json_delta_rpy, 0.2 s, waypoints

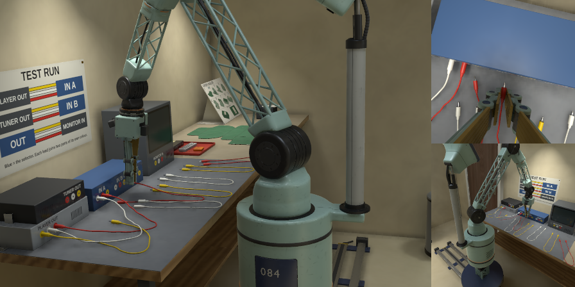R -174 -606 874, 1 -11 -99, -100 -7 -1, 10. Base. Camera 1545 311 1434, -92 -31 -23, -31 95 -5

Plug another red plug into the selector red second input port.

{"arm": {"position": {"x": -9.2, "y": -6.3, "z": -9.0}, "rotation": {"roll": 0.4, "pitch": 0.2, "yaw": -5.5}, "grip": 0.00}, "base": {"forward": 0.1, "left": 0.1, "turn_left": 0.0}}
